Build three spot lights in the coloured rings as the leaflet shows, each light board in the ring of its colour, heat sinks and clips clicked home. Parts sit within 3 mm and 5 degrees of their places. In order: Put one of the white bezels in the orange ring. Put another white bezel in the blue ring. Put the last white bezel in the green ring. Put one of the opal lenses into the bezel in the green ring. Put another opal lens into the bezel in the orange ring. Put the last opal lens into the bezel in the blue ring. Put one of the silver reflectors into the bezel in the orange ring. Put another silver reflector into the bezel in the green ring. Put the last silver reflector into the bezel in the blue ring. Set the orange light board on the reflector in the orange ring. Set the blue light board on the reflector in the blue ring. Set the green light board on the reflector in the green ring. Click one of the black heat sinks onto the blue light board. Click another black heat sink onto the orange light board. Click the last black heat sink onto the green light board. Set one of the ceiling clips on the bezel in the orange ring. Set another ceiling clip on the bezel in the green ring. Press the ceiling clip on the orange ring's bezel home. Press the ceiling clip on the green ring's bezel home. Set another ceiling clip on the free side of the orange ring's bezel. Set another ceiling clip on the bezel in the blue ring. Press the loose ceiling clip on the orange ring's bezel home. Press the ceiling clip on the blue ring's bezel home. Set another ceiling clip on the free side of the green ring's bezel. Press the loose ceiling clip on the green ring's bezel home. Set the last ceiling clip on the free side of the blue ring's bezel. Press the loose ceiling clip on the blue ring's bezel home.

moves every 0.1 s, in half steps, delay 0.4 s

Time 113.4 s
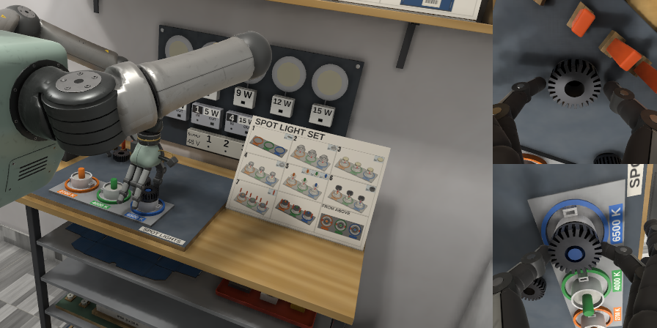C525 R448637486500600500454500411049t500466644i523579645m500533646r477584643e503532453 L406648563500600500599500516065t500542645i523398629m500460647r477399631e352542521

R499532498
R499536498
R499534496
R499526496
R499512496
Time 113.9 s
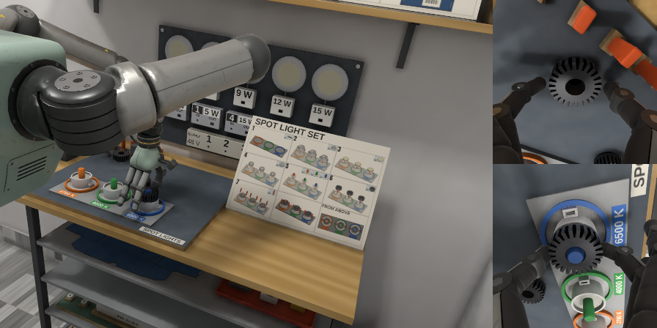C525 R447639487500600501454501411049t500467644i523579645m500533645r477584643e503534454 L406647562500600500599500516065t500542645i523398629m500460647r477399631e352542521

R499500496
R499492496500498500500
R499488498500496500500
Re496490501
R499492496502498499500
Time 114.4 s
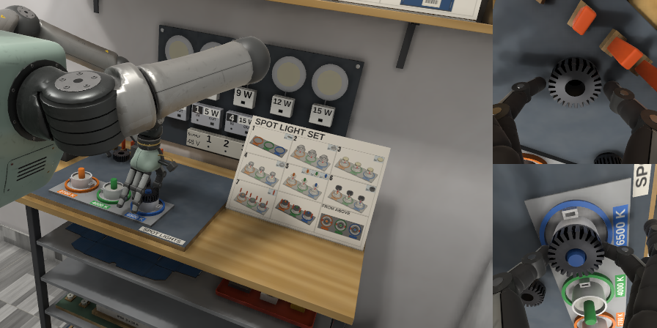C525 R447640487500600500454500411049t500467644i523579645m500533645r477584643e503535455 L406648562500600500599500516065t500542645i523398629m500460647r477399631e352543521

hold
hold
hold
hold
L499500496
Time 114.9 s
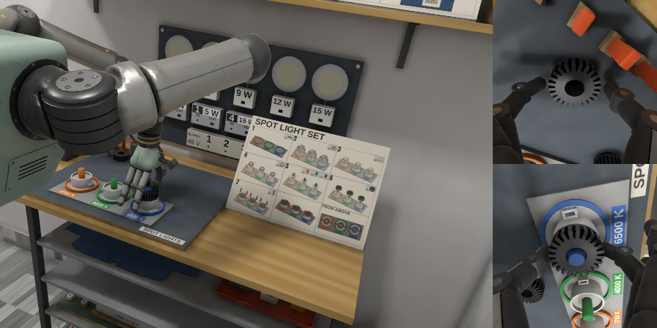C525 R447639487500600500456500410049t500467644i523579645m500534646r477584643e503533454 L406648562500600500599500516065t500542645i523398629m500460647r477399631e352542521

hold
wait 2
R500504500t500521494m500466489r500502499 Lt500497500m500503500r500498498
R499508498t500501500m500499500r500501500 L499500498t500495500m500505500
R497506499t500499500m500500501
Rm500499500 Lt500495500m500505500
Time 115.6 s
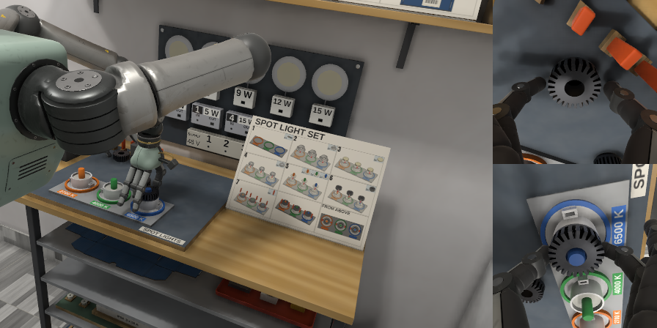C525 R448639487500600500456500410049t500467644i523579645m500534646r477584643e503533454 L406648562500600500599500516065t500542645i523398629m500460647r477399631e352542521

Rt500500499m500499500r500499500 Lt500495500m500505500
Rt500499500i500502499m500500499r500501500 Lt500495500m500505500
Rt500495500i500505497m500504499r500503498 Lt500493499m500511498
R499498498t500492501i500513492m500506500r500511493 Lt500477493i500503503m500535488r500501500
R499488498i500514492r500512492 L497488497t500463485i500505504m500553473r500503503
R499476498t500496501i500515490m500502501r500510493 L498476494t500459482i500506505m500557467r500505504
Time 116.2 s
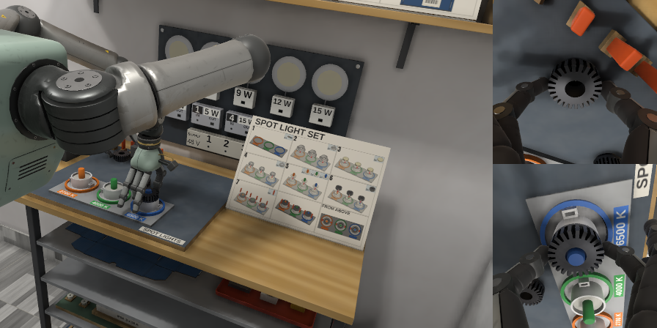C525 R448640487500600500456500410054t500465644i523579645m500536647r477585643e503534455 L406648562500600500599500516055t500537645i523398629m500464647r477400632e352542521

R499460498500502500500i500511492r500506495 L497462486500494500500t500458481i500506505m500558465r500505504
R498446501500506500500r500505496 L493450475500488500500t500459482i500506505r500505504
R494446511500526500500 L486444452500478500500i500507505r500505504
R488454526500548500500i500503497e485478506 L482446430500468500500i500507504
R487466533500562500500r500504496e476484516 L478452414500462500500i500507504
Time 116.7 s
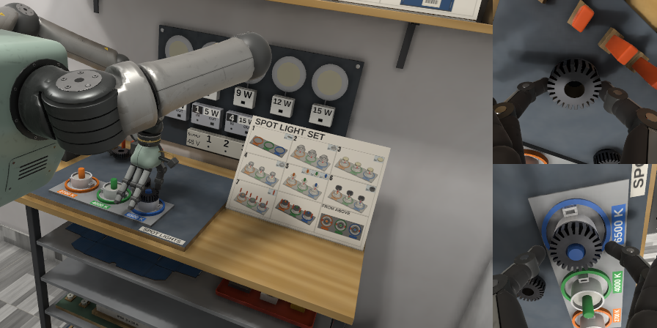C525 R448638487500600500456500410066t500457645i523595635m500541646r477595635e503533454 L406646562500600500599500516049t500533644i523402633m500467646r477404635e351541521

R486474537500568500500i500502498e470474518 L476458404498458501500i500507504
R487482539502572499500i500504497r500503497e469480520 L476464398498454501500i500507504
R487488539502570499500r500503498e474498523 L475472396498452501500i500507504e463474493
R486494537500570500500i500502498e479510523 L475478394498452501500e471474492
R488498537501568502500r500503497e479512523 L475486394498452501500i500504502r500499499e476486494
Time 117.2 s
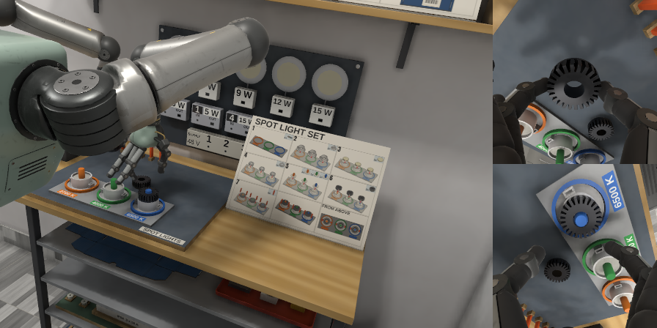C525 R445625493500600500425500434067t500457645i523600632m500541647r477600632e501526453 L402631545500600501590499543049t500533644i523413640m500466646r477412641e338532521

R489504532502562499500e474500521 L477496402498456501500e489484494
R491510527502552499500e473498519 L482504419498462501500e500484496
R492516518502536499500e486506514 L488516445498474501500
R497522510500520500500 L493522471498486501500
R499514503500508500500 L498516490
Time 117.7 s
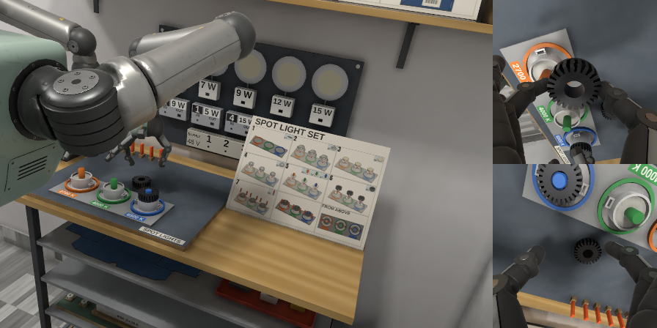C525 R442623504500600500400500494067t500457645i523603629m500541647r477602630e494525459 L395626517500600501563499578049t500533644i523421645m500466646r477413641e327527519

R500504500 L500504496
hold
hold
hold
hold
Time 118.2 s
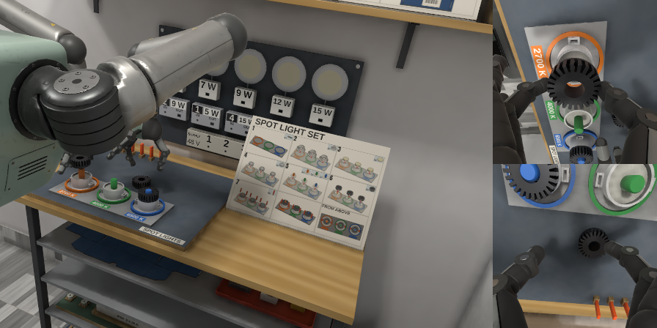C525 R441627508501600500402501518067t500457645i523603629m500541647r477603629e490526462 L393630507500600500549500587049t500533644i523421645m500467646r477415643e327526519

hold
R501498497 L502498499
hold
hold
L499498498
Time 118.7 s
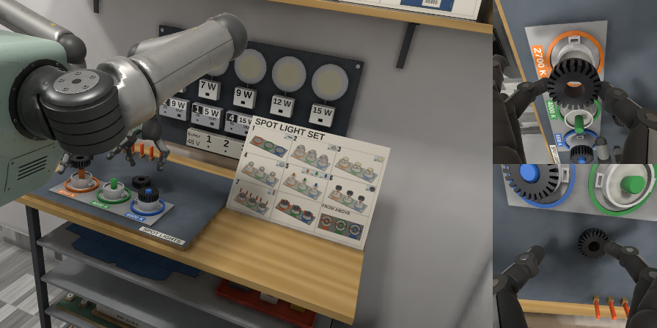C525 R441627508501600500402500518067t500457645i523603629m500541647r477603629e490526462 L393630507500600500549500587049t500533644i523421645m500467646r477415643e327526519

hold
L499504498
L499512498
L499518498
L501522497
L501524497
L499524498
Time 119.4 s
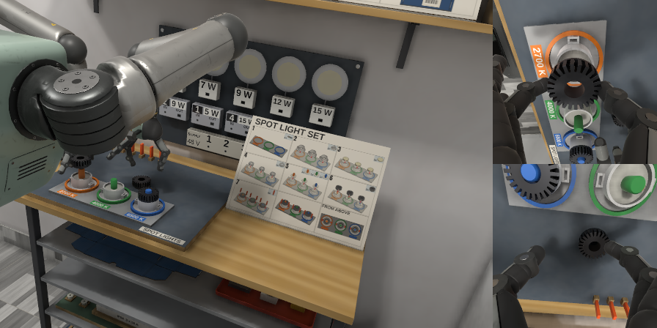C525 R441627508501600500402500518067t500457645i523603629m500541647r477603629e490526462 L393630507500600500549500587049t500533644i523421645m500467646r477415643e328527519

L499522498
L499516498
L499512498
L499512498
L499514498
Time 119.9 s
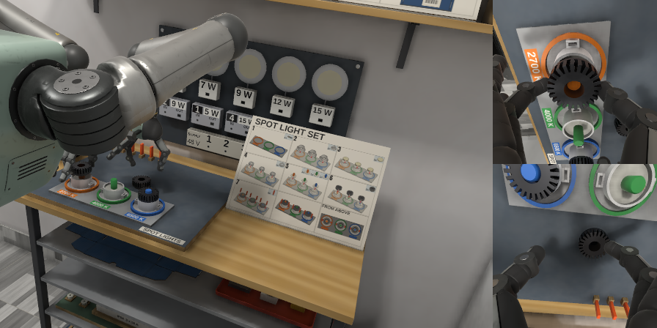C525 R441627508500600500402500518067t500457645i523603629m500541647r477603629e490526462 L393637507500600499549501587049t500533644i523421645m500467646r477415643e329531521

L499522498
L499530498
L499536498
L497538499i500501500m500558468
hold
